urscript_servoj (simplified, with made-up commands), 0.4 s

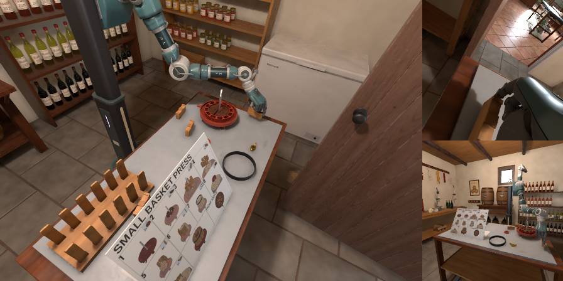R joints 10 19 61 72 -21 -62 42, 282 -695 873, 7 -2 -100, -16 -99 1, 56, tips 15 -1 124, 15 94 125, 6 44 68, -10 40 60, -21 40 55. Torso joints 874. Base. Camera -654 -841 1549, 64 27 -72, 47 -88 8
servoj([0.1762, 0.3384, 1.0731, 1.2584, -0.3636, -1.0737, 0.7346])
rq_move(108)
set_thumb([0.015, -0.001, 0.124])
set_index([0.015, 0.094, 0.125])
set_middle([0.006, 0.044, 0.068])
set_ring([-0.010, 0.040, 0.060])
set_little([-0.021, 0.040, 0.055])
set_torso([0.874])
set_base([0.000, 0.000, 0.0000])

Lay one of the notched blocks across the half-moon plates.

servoj([-0.0314, 0.2465, 1.2363, 1.6017, -0.0888, -1.1905, 0.5178])
rq_move(148)
set_thumb([0.016, 0.014, 0.125])
set_index([0.015, 0.081, 0.126])
set_middle([0.006, 0.044, 0.064])
set_ring([-0.010, 0.042, 0.056])
set_little([-0.021, 0.041, 0.052])
set_base([0.000, 0.000, -0.0002])
